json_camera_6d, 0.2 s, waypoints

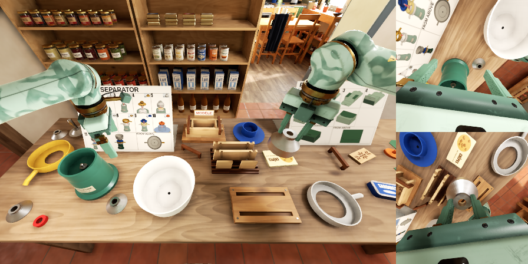R 275 2 439, -1 70 72, 77 46 -44, 39. L -279 27 486, -1 70 71, 36 67 -65, 110. Base. Head 0 46. Camera 578, 0 -70 -72
{"right": {"position": [0.275, 0.002, 0.439], "rotation": [0.643, -0.547, 0.537, 0.766, 0.465, -0.444], "gripper": 0.039}, "left": {"position": [-0.279, 0.027, 0.486], "rotation": [0.935, -0.248, 0.254, 0.355, 0.668, -0.654], "gripper": 0.110}, "base": [0.000, 0.000, 0.000], "head": [0.001, 0.801]}

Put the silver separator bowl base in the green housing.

{"right": {"position": [0.275, 0.001, 0.439], "rotation": [0.643, -0.546, 0.537, 0.766, 0.465, -0.444], "gripper": 0.000}, "left": {"position": [-0.278, 0.027, 0.486], "rotation": [0.933, -0.251, 0.259, 0.361, 0.666, -0.653], "gripper": 0.110}, "base": [0.017, 0.063, 0.002], "head": [0.001, 0.801]}
